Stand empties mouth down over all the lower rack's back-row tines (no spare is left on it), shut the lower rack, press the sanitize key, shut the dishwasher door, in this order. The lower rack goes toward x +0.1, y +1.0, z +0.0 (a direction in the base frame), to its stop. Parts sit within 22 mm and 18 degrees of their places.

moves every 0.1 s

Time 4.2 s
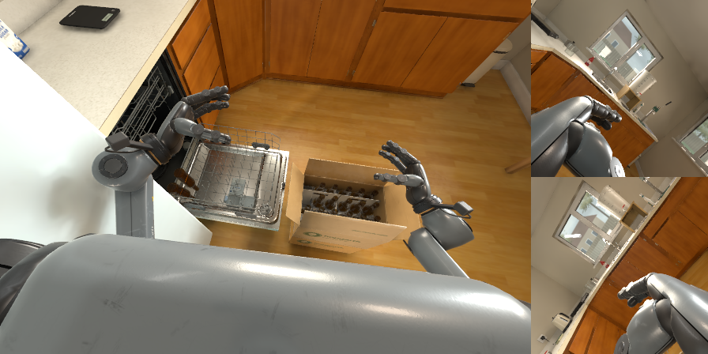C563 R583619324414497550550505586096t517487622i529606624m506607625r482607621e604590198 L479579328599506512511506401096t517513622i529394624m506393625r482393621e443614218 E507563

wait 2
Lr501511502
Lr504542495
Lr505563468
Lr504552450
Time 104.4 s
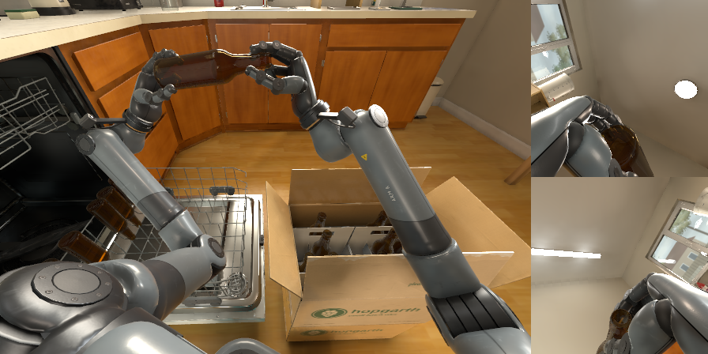C542 R497521355405469495516440578020t516524623i525560625m506562624r486542556e579590271 L452529364586460468497559419052t517486624i527417625m506417625r487460565e464609303 E524542

Lt502470493m500517496r500500497
Lt502469492i499517498m500520495r500500497
Lt503469492m500521495
Rt504533489m500482491 Lr500500497
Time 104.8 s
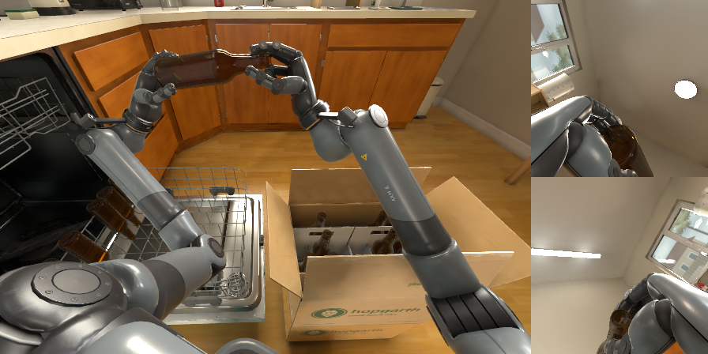C542 R497521355405469495516440578020t515524623i525560625m506562624r486542556e579590271 L452529364586460468497559419049t516485623i527420625m506418624r487460561e464609303 E524542

Lt503468492i499515498m500520495r500500497
hold
R500500499500500499500t503525493i499489496m500486494
Rt501509498i500496499m500495498 Lt504467492r500499499
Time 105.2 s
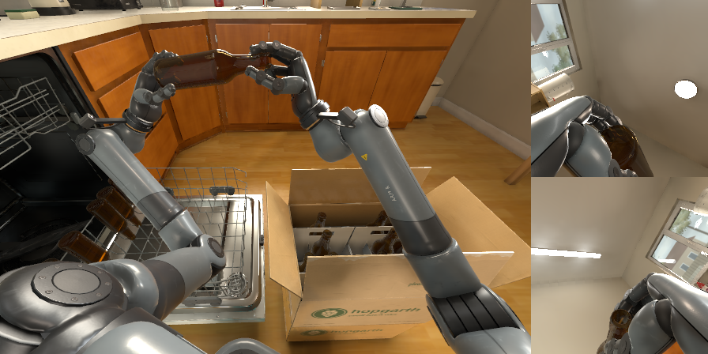C542 R497521355405470495515439578021t515524624i525560625m506562624r486542556e579590271 L452529364586460468497559419049t516485623i527420625m506418624r487460558e464609303 E524542

R500499499t500499500i500501500m500501500
R500499500500500501500i500502500m500501500
Rt500499500i500502500m500502500 Lr500499499
Rt500499500i500502500m500502500
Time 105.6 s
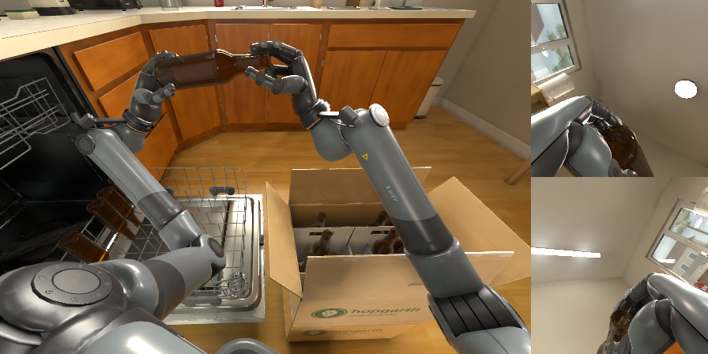C542 R497521355405470495515440578025t515522624i525562625m506564625r486542556e579590271 L452529364586460468497559419049t517485624i527420625m506418624r487459557e464609303 E524542

Rt500496500i501507500m500506500r500499502
Rt501492500i501513500m500512500r500499505
Rt501496500m500510500r500497506
Rt501499500m500505500r500498506
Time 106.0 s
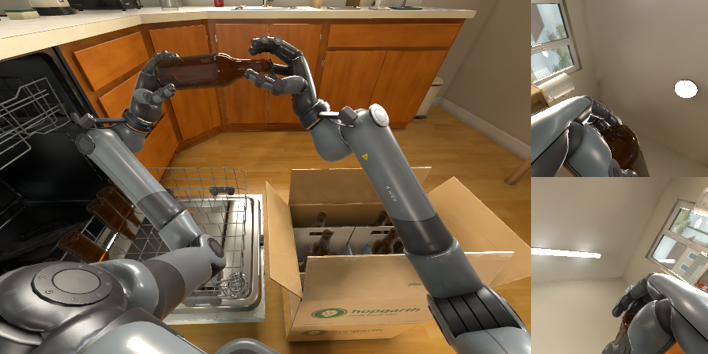C542 R497521355405470495515440578042t516516624i526573625m506575625r487541560e579590271 L452529364586460468497559419049t516485624i527420625m506419624r487458557e464609303 E524542

Rt501502500m500501500r500499506
hold
hold
hold
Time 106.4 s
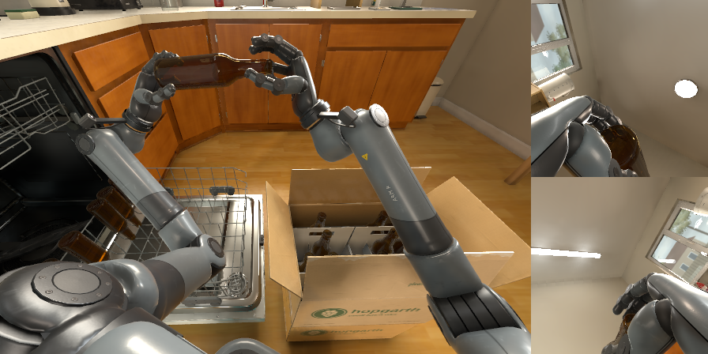C542 R497521355405470495516440578042t517518624i526576625m506576625r487540566e579590271 L452529364586460468497559419049t516485624i527420625m506419624r487458557e464609303 E524542

R502500499
R508498498 L498500500
R515497497 L496500501
R524496495502500498500e512501493 L494500501
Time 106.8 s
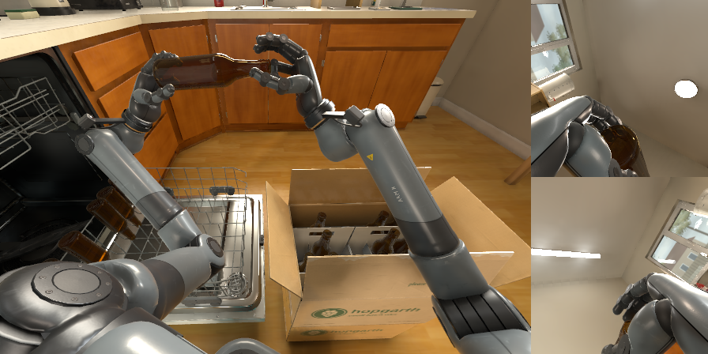C542 R500520354405470495516440578042t517518624i526576625m506576625r487540566e581590270 L451530364586460468497559419049t516485624i527420625m506419624r487458557e464609303 E524542

R530498494504499494500e515500492 L492501501500500500500
R525503494507497488500e516494496 L487502501500497503500
R517509495511496483500e515488500 L482503503500494506500
R512513494513496479500e514484502 L471505505500489510500
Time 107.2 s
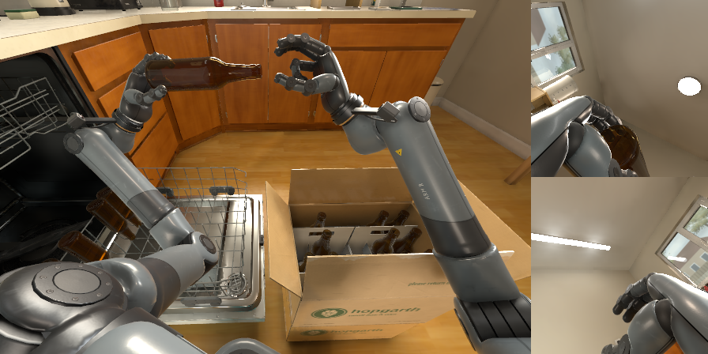C542 R510522352401486490503430572041t517518624i526576625m506576625r487540566e588588268 L445531365589464471498559419049t516485624i527420625m506419624r487458557e458608305 E524542

R512515493513496478500e514482502 L462508506500484514500
R512517492512496477500 L457512506498481515500
R512518492512495477500 L459514505497480513500
R514519491512495477500 L461517503496479512500e477503493
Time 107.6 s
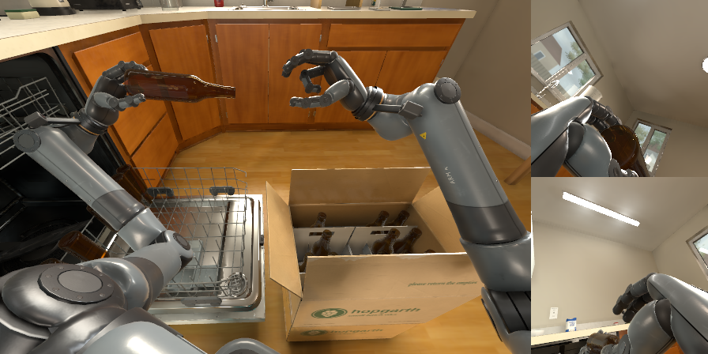C542 R515531348404522485474422557041t517518624i526576625m506576625r487540566e594580269 L429537368599484497507557418049t516485624i527420625m506419624r487458557e443608305 E524542

R516520490513496477500 L462519502496478511500
R517521489513496477500 L465520501495478509500
R518521489512495477500 L466521501493478508500
R518521489512494477500 L467523500492478507500
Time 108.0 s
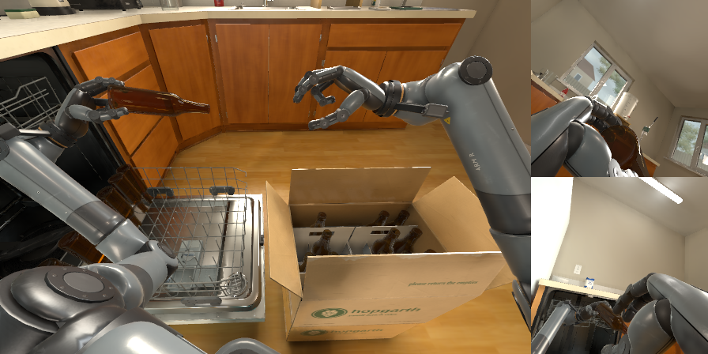C542 R523541344418555487444427540041t517518624i526576625m506576625r487540566e599573268 L413546370595500530525552419049t516485624i527420625m506419624r487458557e436611299 E524542

R519521489512494477500 L468525498492478506500
R520520488512494477500e513481495 L470526497491478506500
R520519488512494478500 L471526497489478506500
R520519488512493478500 L472527497488479505500
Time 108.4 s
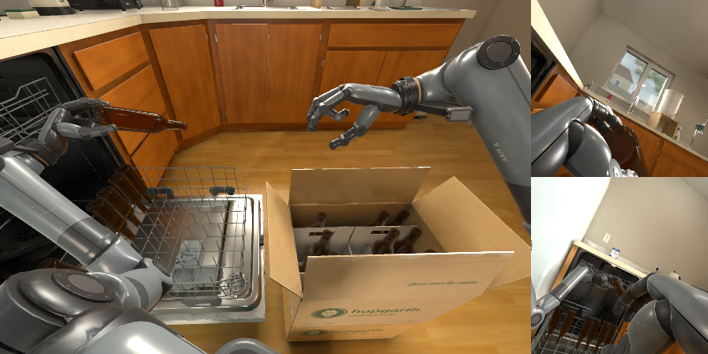C542 R532551339442581493420444522041t517518624i526576625m506576625r487540566e605566266 L398558370580515558547544424049t516485624i527420625m506419624r487458557e435616291 E524542

R520519489512493478500 L473528496488479504500
R520518488512492478500 L474529495487479504500e507508487
R520518488512492479500 L474528494485480504500e507506489
R520518488511491479500 L475529493484481504500e504505490
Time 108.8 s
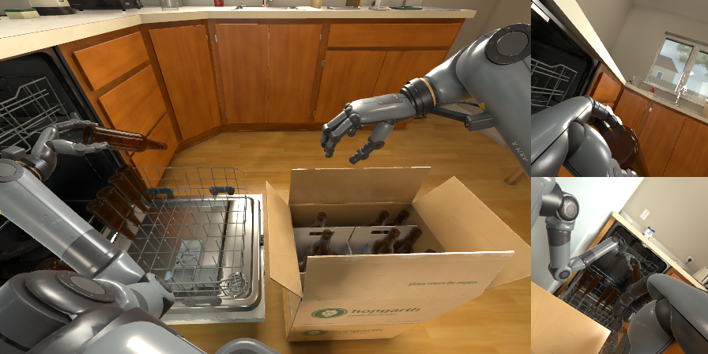C542 R542560335471595504405470505041t517518624i526576625m506576625r487540566e609562263 L386572369558534574567533433049t516485624i527420625m506419624r487458557e438619284 E524542

R519517488511490479500 L476528492484481503500
R518517488511490479500e510485491 L477529492482482503500
R518517488511490479500e512485487 L477528491481483502500
R517517488510489479500 L478528490481483502500
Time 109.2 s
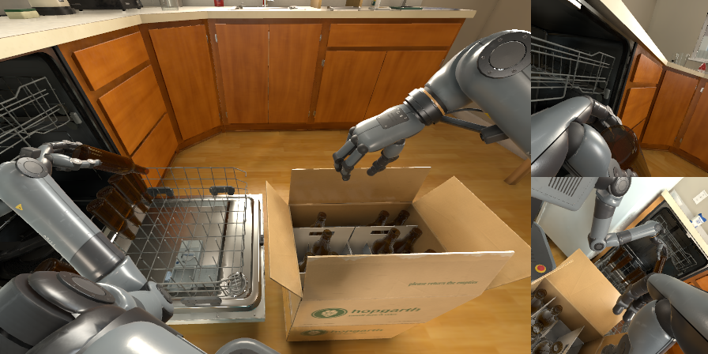C542 R551568330500598519401502488041t517518624i526576625m506576625r487540566e613557258 L374585365536556575582520446049t516485624i527420625m506419624r487458557e438620281 E524542

R515516488510489480500 L479527490481484502500
R515516489510491480500 L480527490479486501500
R513514490510492481500 L480526489479486501500
R509510493508494485500 L481525488479487501500
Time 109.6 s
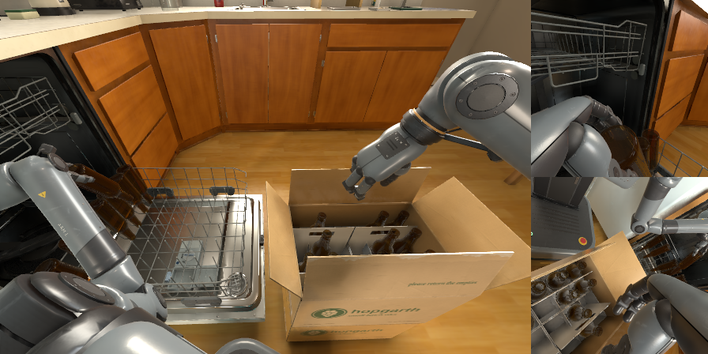C542 R558574326524591535409533477041t517518624i526576625m506576625r487540566e616556254 L365598360519577561592508462049t516485624i527420625m506419624r487458557e435620280 E524542

R506506496506496491500 L482526488478488500500
R503503498503498496500 L483524488478488500500
L484522488479489500500
L488516491484492500500
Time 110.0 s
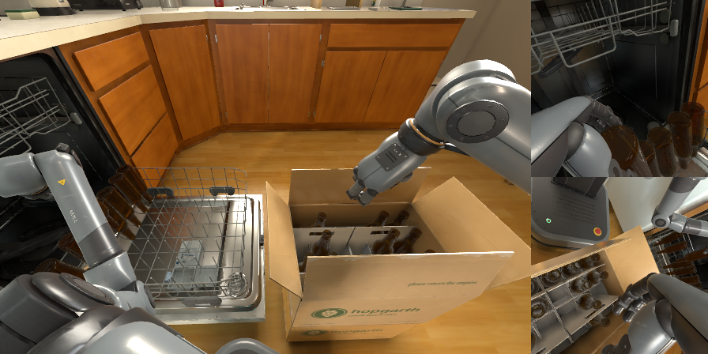C542 R560576325531586541413542476041t517518624i526576625m506576625r487540566e617555252 L357609354510593536597498478049t517485624i527420625m506419624r487458557e429618281 E524542

L492511494490495500500
L497504497495498500500
L500501499498499500500
hold
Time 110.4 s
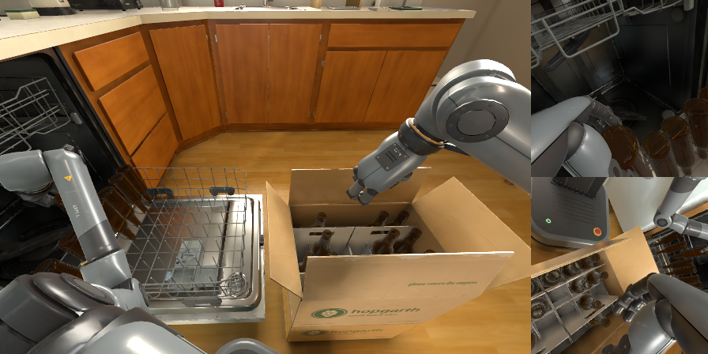C542 R560576325530586541413542476041t517518624i526576625m506576625r487540566e617555252 L355612352509596527598496483049t517485624i527420625m506419624r487458557e427617282 E524542

L500499500
hold
hold
L500498500
